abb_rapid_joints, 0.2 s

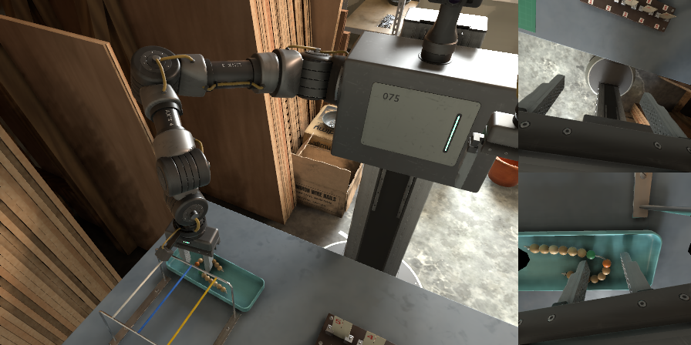R joints 107 49 -125 107 -66 4 140, 487 -380 18, 0 0 -100, 10 -99 0, 46. L joints 148 25 -101 122 -72 52 -169, 357 148 356, 0 0 -100, 0 -100 0, 110. Torso joints 667. Base. Camera 913 -18 785, -68 -32 -67, -42 91 -1
T_ROB_R: MoveAbsJ [107.2,49.2,-124.8,107.1,-66.2,4.5,139.6], vmax, fine, tool0;
T_ROB_R: g_MoveTo 46.1;
T_ROB_L: MoveAbsJ [148.2,24.6,-100.7,121.6,-71.8,52.1,-169.3], vmax, fine, tool0;
T_ROB_L: g_MoveTo 110.0;
Set_torso [667.2];
Set_base [0.0,0.0,0.0];

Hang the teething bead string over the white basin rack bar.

T_ROB_R: g_MoveTo 6.1;
